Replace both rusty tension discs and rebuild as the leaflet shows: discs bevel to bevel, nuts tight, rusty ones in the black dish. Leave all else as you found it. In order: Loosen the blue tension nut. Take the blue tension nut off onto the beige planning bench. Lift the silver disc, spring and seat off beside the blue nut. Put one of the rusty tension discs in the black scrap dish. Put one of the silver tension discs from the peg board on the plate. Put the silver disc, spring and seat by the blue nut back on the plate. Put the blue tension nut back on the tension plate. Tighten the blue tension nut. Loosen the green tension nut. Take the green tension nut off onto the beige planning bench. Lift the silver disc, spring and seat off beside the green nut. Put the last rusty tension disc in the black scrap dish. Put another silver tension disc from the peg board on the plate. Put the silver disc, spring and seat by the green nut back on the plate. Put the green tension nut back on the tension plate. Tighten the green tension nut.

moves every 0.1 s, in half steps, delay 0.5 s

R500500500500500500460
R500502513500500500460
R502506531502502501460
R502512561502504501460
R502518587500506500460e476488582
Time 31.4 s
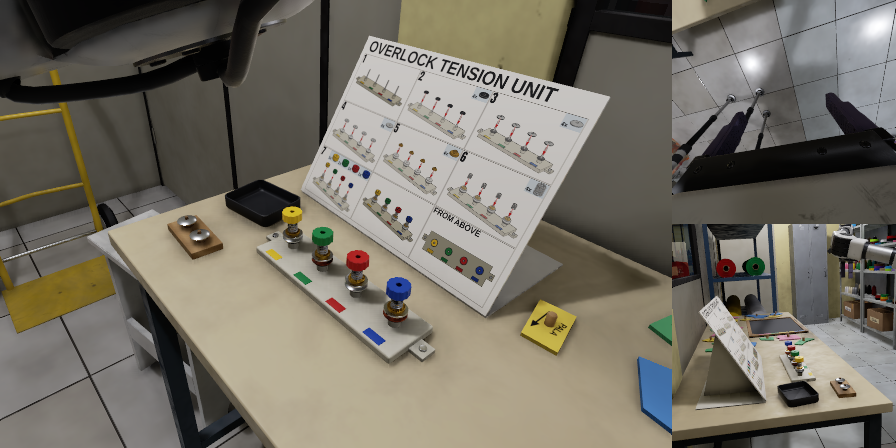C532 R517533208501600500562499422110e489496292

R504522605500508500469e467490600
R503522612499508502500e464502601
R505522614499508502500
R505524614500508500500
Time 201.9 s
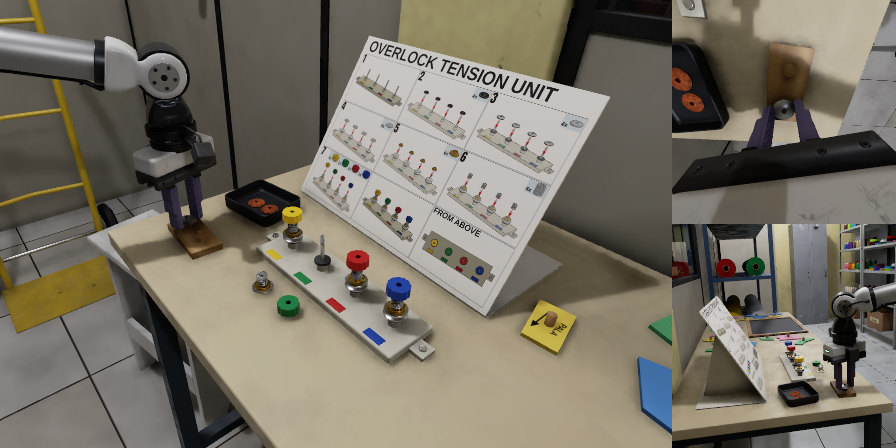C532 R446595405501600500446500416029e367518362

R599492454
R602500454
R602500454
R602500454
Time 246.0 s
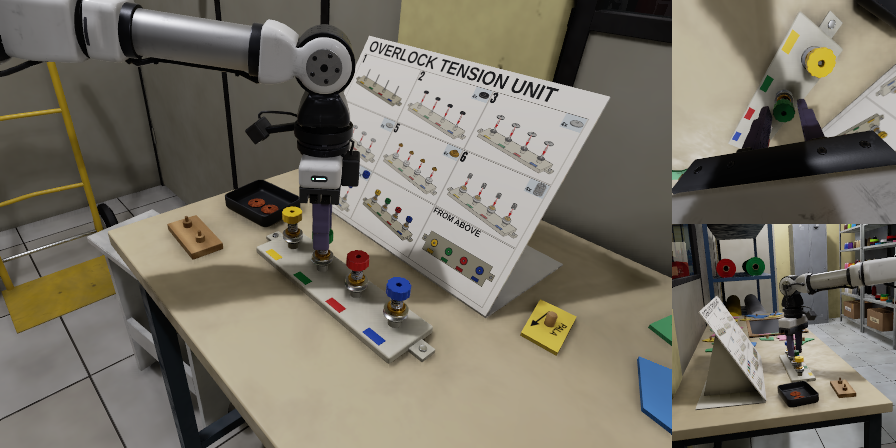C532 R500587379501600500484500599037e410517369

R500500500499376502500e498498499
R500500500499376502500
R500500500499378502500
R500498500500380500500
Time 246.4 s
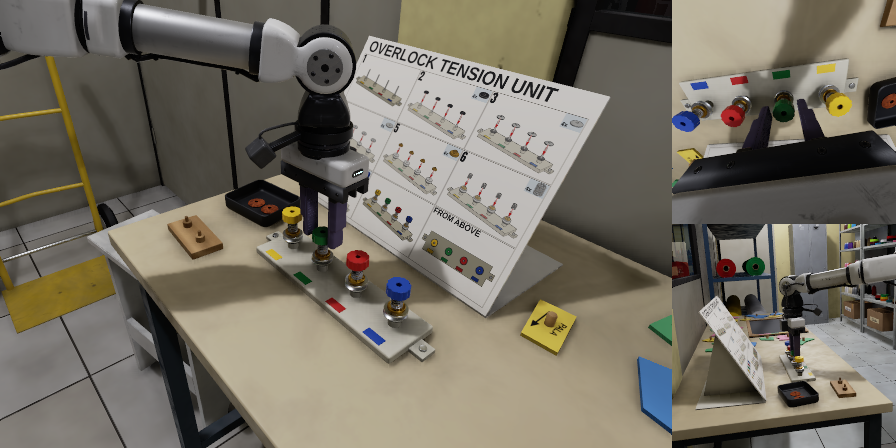C532 R500587379501600500415501552037e411515369

R500500500500398500500
R500500500500422500482
R500500500499456502500
hold
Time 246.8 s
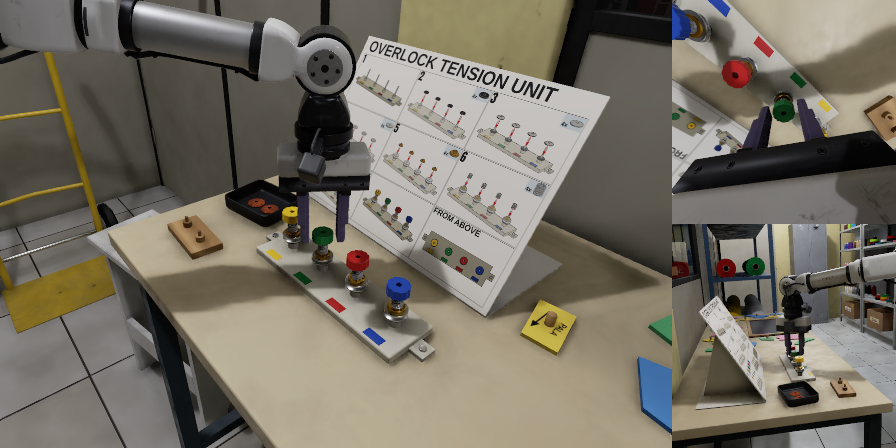C532 R500587379501600499405500469037e411514369

R500500500500498500500
hold
hold
R500500500500526500492
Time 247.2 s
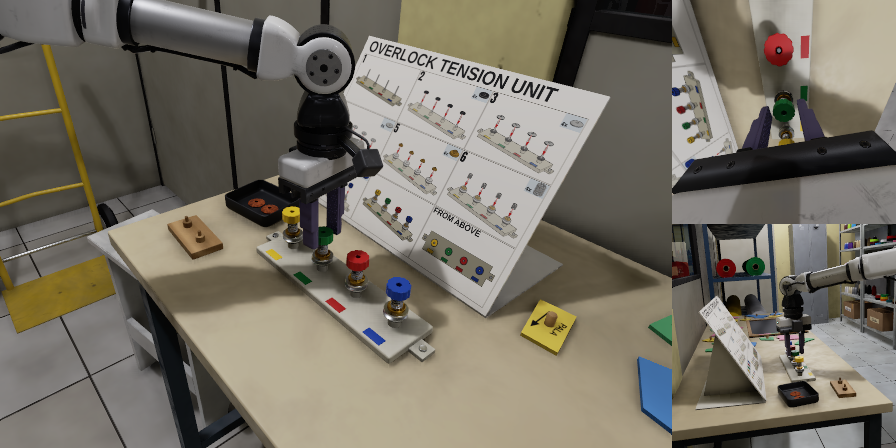C532 R500587379501600500443500418036e411512368

R500500500500554500500
R500500500501584498500
R500500500501604498500
R500500500501614498500
R500500500501618498500
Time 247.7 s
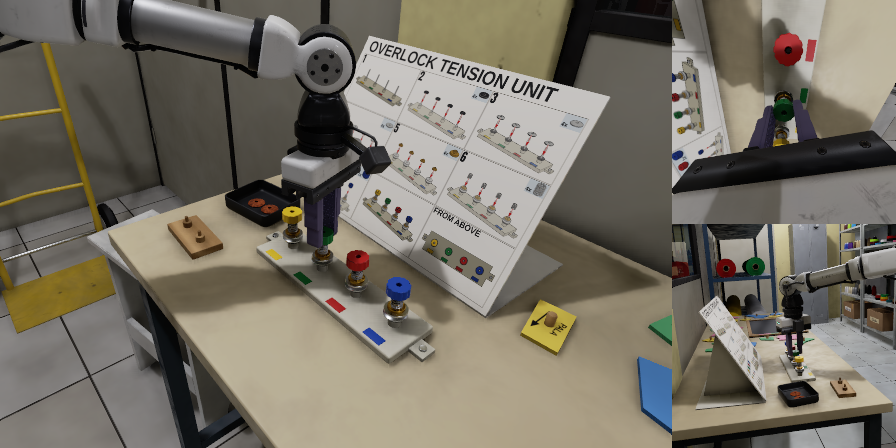C532 R500586379501600499445500416026e411512368

R500500500500618497500
R500500500500618497500
R500500500500618497500
R500500500500618497500
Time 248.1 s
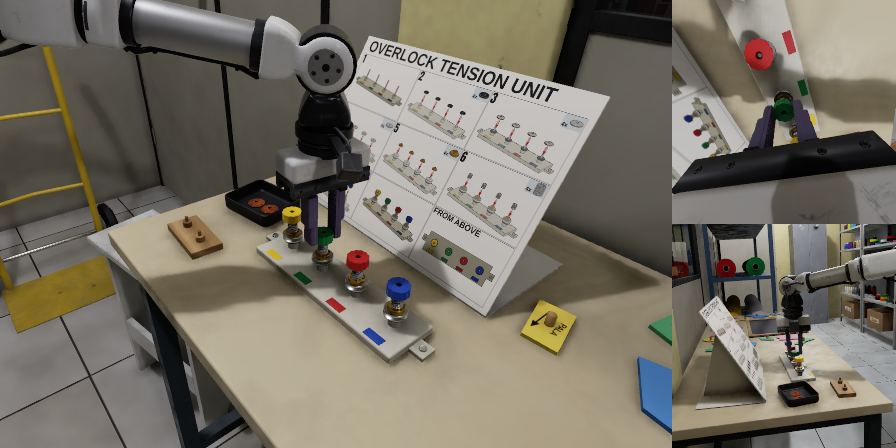C532 R500586379500600499407500463026e411514368

R498500499500618497500
R498500499500618497500
R498500499498618499500
R498502499498618499500
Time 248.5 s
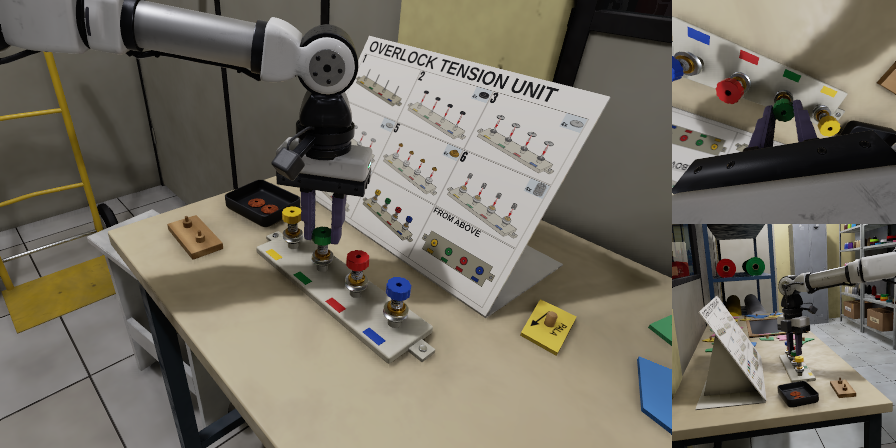C532 R500587379500600500410500543026e411515369

R498502499498616499500
R498502499498616499500
R498502499498618499500e499516502
R500502500498616499500
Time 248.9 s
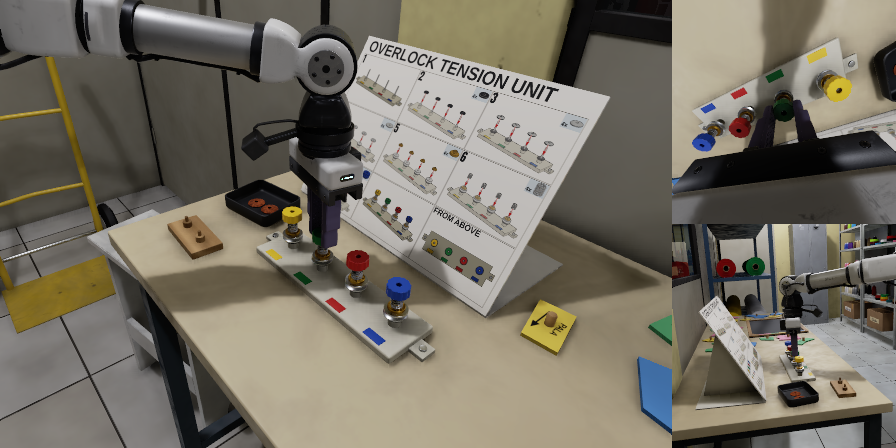C532 R500587379500600500471500596026e411517369

R500502500498598499500
R500502500500576500500
R500502500500562500500
R500502500500556500500
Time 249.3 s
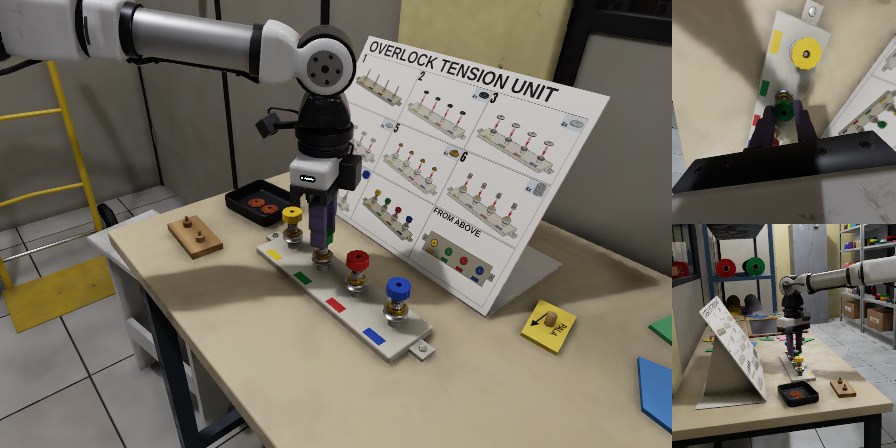C532 R500587379501600500549499587026e410518369

R500502500500554500500
R500500500500554500500
R500500500498554499500
R500500500498552499500
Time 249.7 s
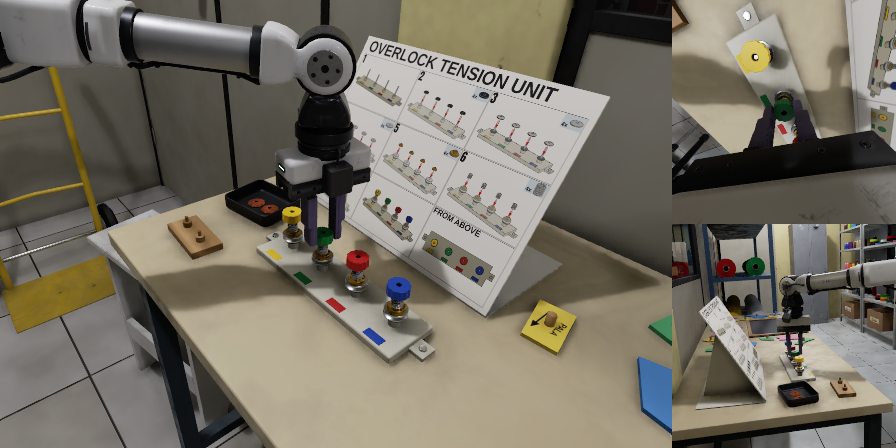C532 R500587379501600500592499540026e410520369

R500500500498552499500
R500500500498552499500
R500500500500552497500
R500500500500554497500
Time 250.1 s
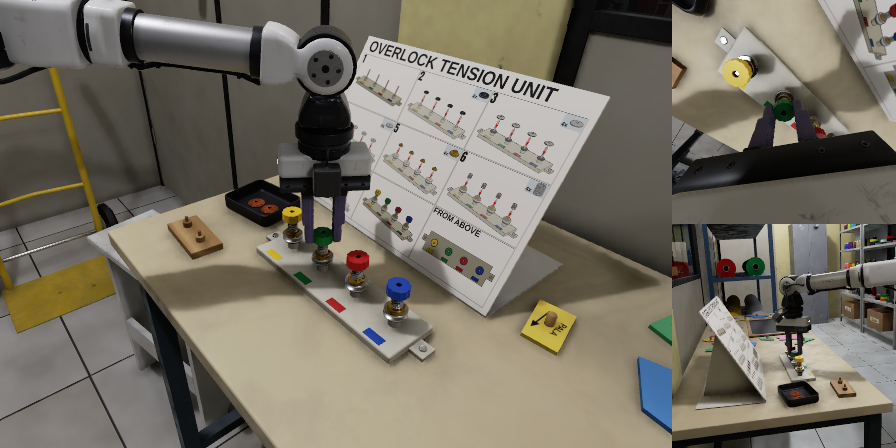C532 R500587379500600500600500503026e410520369

R500500500498554499500
R500500500500500500500
hold
hold
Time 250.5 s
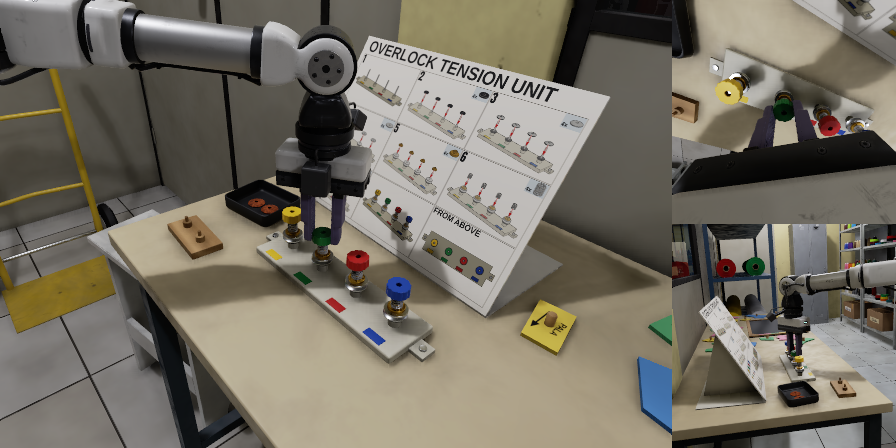C532 R500587379500600500594500467026e410520369

hold
hold
R500500500500500500514
hold
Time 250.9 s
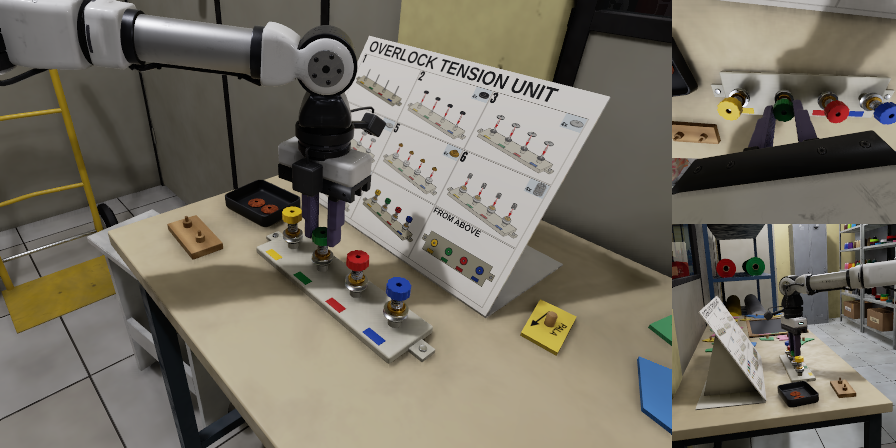C532 R500587379500600500588500452026e410520369

hold
hold
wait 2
R500478500500500500520
R500456500
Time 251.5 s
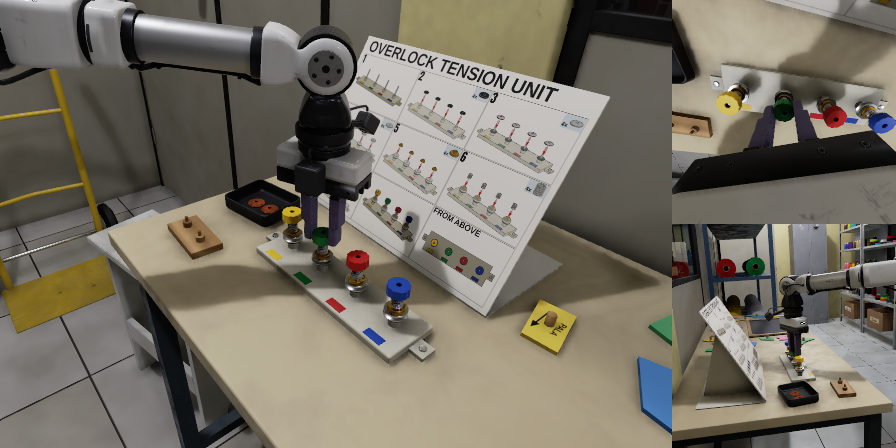C532 R500587379500600500589500454039e410520369

R497428498
R492416494
R482412484
R469424472
R454452458
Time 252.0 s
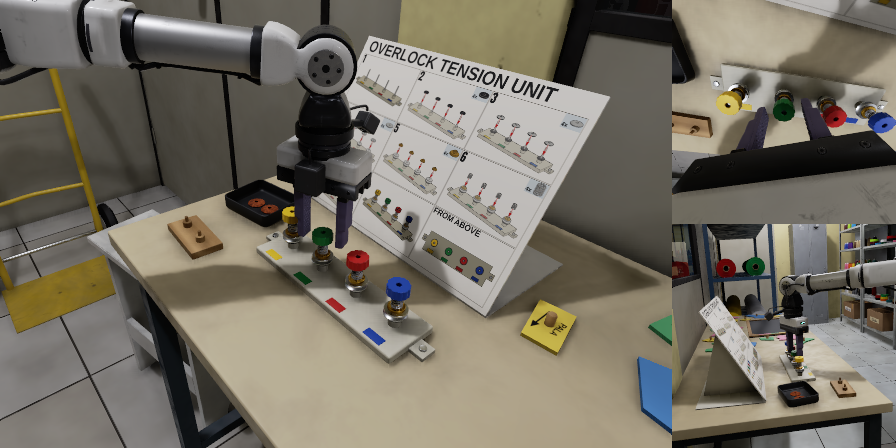C532 R500584379500600500589500454060e410518369

R445482454
R453508460
R470518473
R485516486
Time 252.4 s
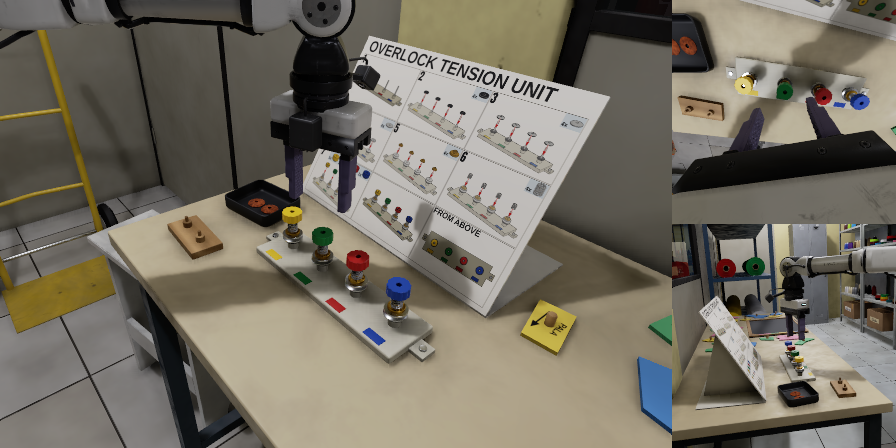C532 R498568377500600500589500454060e406509368

hold
hold
hold
hold
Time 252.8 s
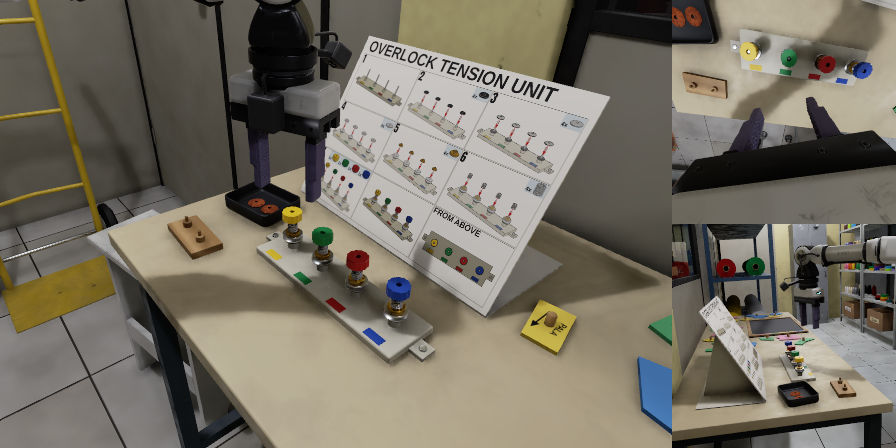C532 R488565369500600501589500454060e397508368

hold
hold
hold
hold
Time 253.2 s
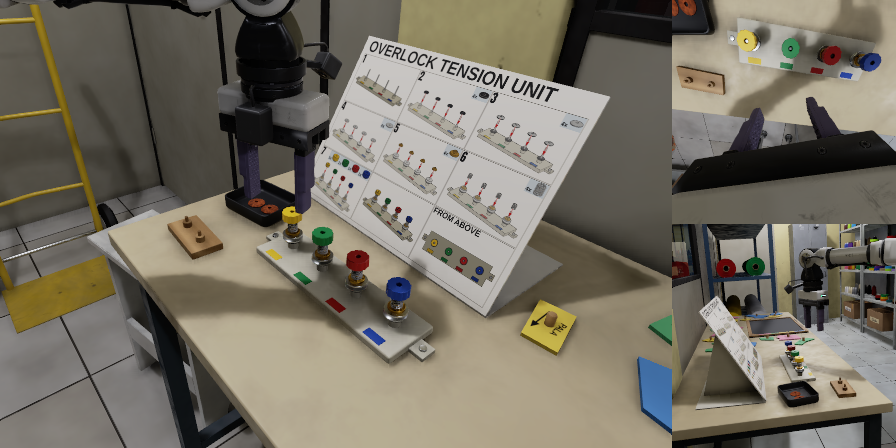C532 R487566368500600500589500454060e396508368

hold
hold
hold
hold
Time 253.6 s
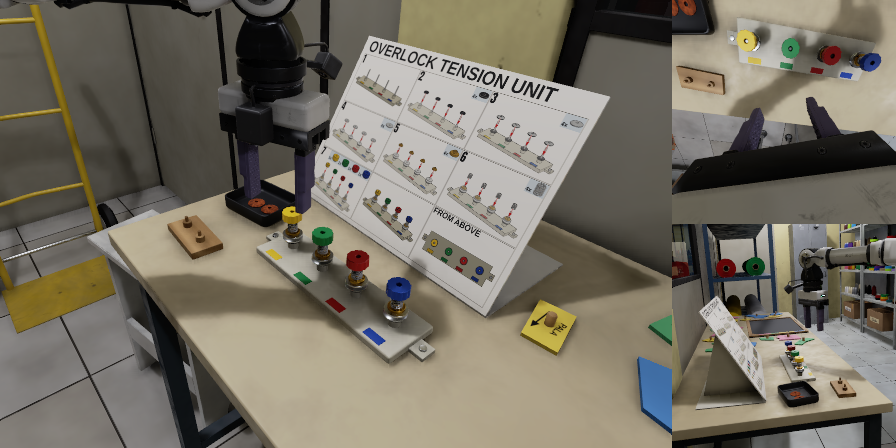C532 R487566368500600500589500454060e396508368

hold
hold
hold
hold
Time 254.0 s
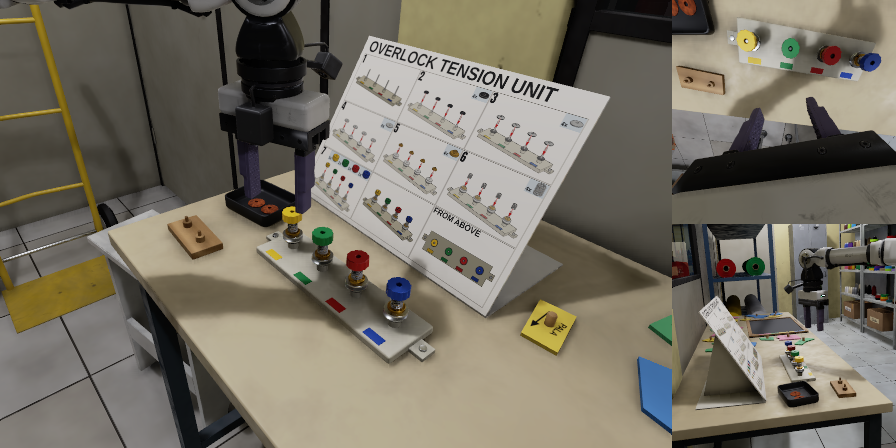C532 R487566368500600500589500454060e396508368

done
